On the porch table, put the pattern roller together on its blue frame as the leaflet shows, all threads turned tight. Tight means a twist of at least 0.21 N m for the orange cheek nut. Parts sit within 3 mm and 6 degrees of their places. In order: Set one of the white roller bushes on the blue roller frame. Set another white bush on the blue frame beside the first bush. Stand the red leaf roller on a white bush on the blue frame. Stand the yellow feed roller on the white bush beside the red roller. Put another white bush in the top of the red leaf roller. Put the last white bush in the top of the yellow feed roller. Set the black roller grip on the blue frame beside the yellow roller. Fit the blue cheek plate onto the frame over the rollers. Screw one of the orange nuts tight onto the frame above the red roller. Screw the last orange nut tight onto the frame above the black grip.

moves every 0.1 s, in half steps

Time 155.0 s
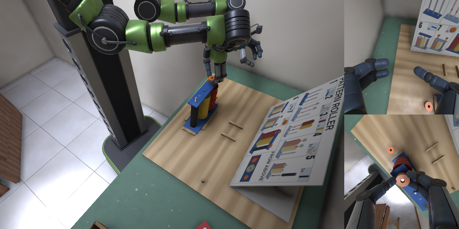C551 R534623395500600500533500406020t500481644i512518646m488520646e454566382 L583627421559571461445500416046t500532629i512469631m488469631e473582458

R498498500500622500500t500521491
R498498498500634500500i500484494m500481493
R496498499500636500500t500519492
R496498501502638498500i500485495
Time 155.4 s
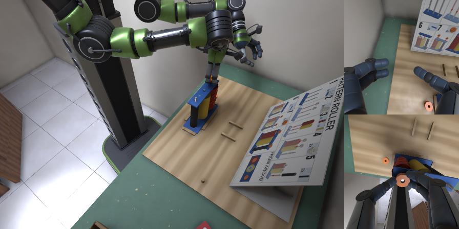C551 R534623395499600499457499410019t500482644i512517645m488519646e442573383 L583627421559571461445500416046t500532629i512469631m488469631e473582458

R496498501502638498500m500482494
R496496501500630498500t500514495i500489497m500487496
R498496500499592496500t500505499i500496499m500495499
R498498500499542496500t500499500i500501500m500501500
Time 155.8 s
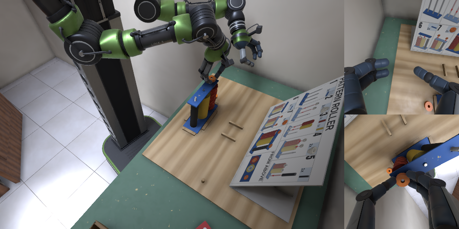C551 R534623395499600500410499456021t500481644i512518646m488520647e433577385 L582627421559571461445500416046t500532629i512469631m488469631e473582458

R498498500500474498500t500498500i500502500m500502500
R496500502500416500500t500498499i500502499m500502499
R496500502500380500500
R496498502502366498500
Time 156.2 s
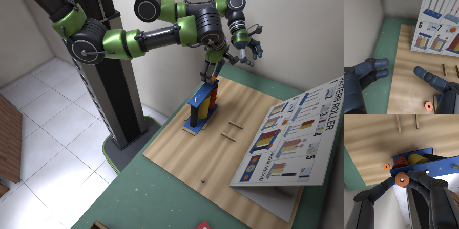C551 R534623395499600499440498420026t500478644i512521645m488522646e436576384 L583627421559571461445500416046t500532629i512469631m488469631e473582458

R498496500502362498500
R498496500502362500500
R498496500502362502500
R496496501502370502500t500500502i500499501m500498501
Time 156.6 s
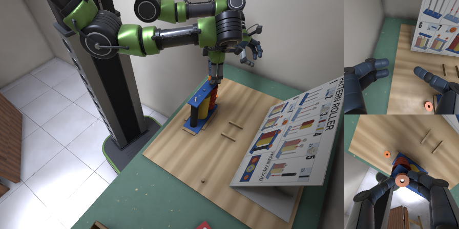C551 R534623395501600499518499402026t500478644i512521645m488522646e448570382 L583627421559571461445500416046t500532629i512469631m488469631e473582458

R496496501502408502500t500496502i500498502m500497501
Rm500497501
Rt500503499i500498499m500497499
R496498501500506500500t500517494i500490496m500489496
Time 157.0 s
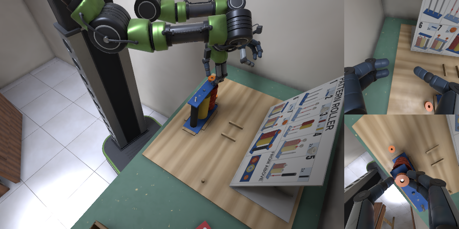C551 R534623395500600500546500411025t500477645i512519646m488520646e455565382 L583627421559571461445500416046t500532629i512469631m488469631e473582458

R496498501500546500500t500527488i500482492m500481492
R498498500500590500500t500525488i500481492m500480491
R498498500500620500500t500523490m500479492
R498496498500634500500t500522491i500482493
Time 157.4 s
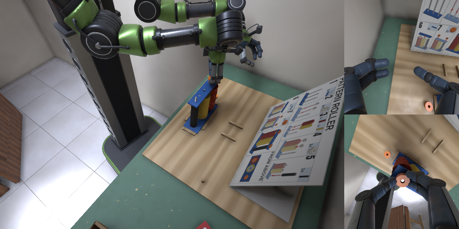C551 R534623395500600499497499400019t500482643i512517645m488519646e449569382 L583627421559571461445500416046t500532629i512469631m488469631e473582458

R498496498500638498500t500521491m500480492
R496496501500638498500i500483494m500481493
R496498501500638498500t500521491i500484494m500482493
R498496500501630496500i500485494
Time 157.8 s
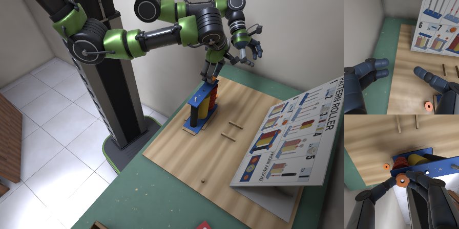C551 R534623395498600499425498434019t500481643i512517645m488519646e437575384 L583627421559571461445500416046t500532629i512469631m488469631e473582458

R498496500501592496500t500520492
hold
Rt500519493i500486495m500483494
Rt500516494i500488496m500485495
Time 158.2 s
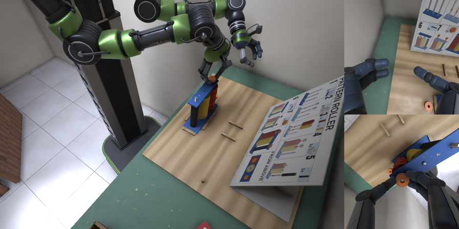C551 R534623395500600500409500459019t500481644i512517646m488519646e432577385 L583627421559571461445500416046t500532629i512469631m488469631e473582458

R498496502500502498500t500512496i500491497m500488496
Rt500511496m500488496
Rt500513495i500489496m500487495
Rt500507498i500494498m500493498
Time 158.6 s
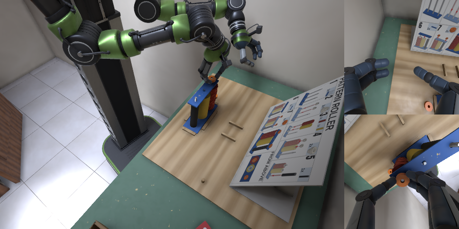C551 R534623395500600500408500460020t500481644i512518646m488519646e432577385 L583627421559571461445500416046t500532629i512469631m488469631e473582458

R498498502500502500500t500501500i500499500m500499500
R498498502500478500500t500499500i500501500m500501500
R496498502498432500500t500497500i500502500m500502500
R496500501500392500500i500502500m500502500
